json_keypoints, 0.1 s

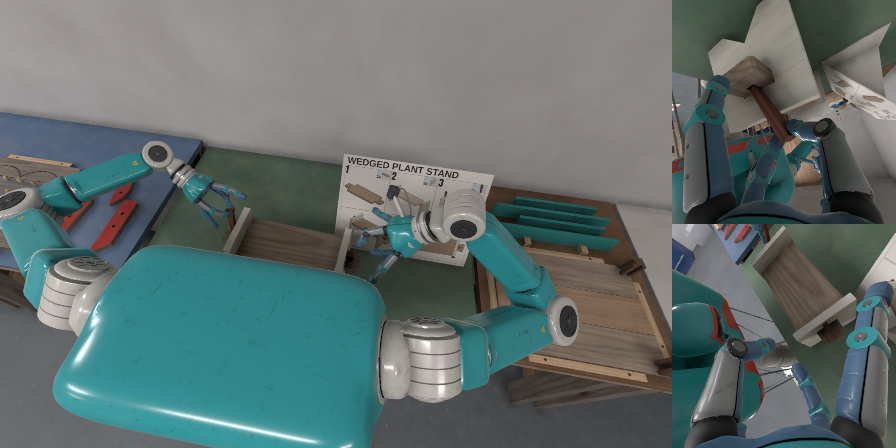R 261 -178 301, 0 69 -72, 3 -72 -69, 30, tips 0 -22 123, 95 0 110, 0 21 123, -93 0 111. L 367 205 197, -22 -77 -59, 95 -4 -31, 5, tips 0 13 122, 76 0 121, 0 -5 122, -76 0 121. Base. Camera -92 -152 878, 57 8 -82, 17 -99 2
{"right": {"points": [260.2, -261.6, 387.3, 259.7, -160.4, 318.1, 261.4, -196.2, 283.7], "thumb": [0.0, -21.6, 123.3], "index": [94.7, 0.0, 110.0], "middle": [0.0, 21.4, 122.9], "ring": [-93.1, 0.0, 111.3]}, "left": {"points": [393.5, 297.8, 268.1, 378.6, 204.5, 193.0, 354.7, 205.6, 200.7], "thumb": [0.0, 13.3, 122.3], "index": [75.6, 0.0, 121.4], "middle": [0.0, -5.2, 122.2], "ring": [-75.5, 0.0, 121.5]}, "base": [0.0, 0.0, 0.000]}

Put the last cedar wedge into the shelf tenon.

{"right": {"points": [260.2, -261.6, 387.3, 259.7, -160.3, 318.2, 261.4, -196.4, 283.5], "thumb": [0.0, -22.4, 123.5], "index": [96.2, 0.0, 107.6], "middle": [0.0, 22.1, 123.1], "ring": [-96.5, 0.0, 108.0]}, "left": {"points": [373.3, 300.1, 272.9, 367.3, 206.2, 197.8, 347.5, 207.1, 201.0], "thumb": [0.0, -10.4, 105.9], "index": [75.3, 0.0, 121.6], "middle": [0.0, 25.3, 94.1], "ring": [-75.6, 0.0, 121.4]}}
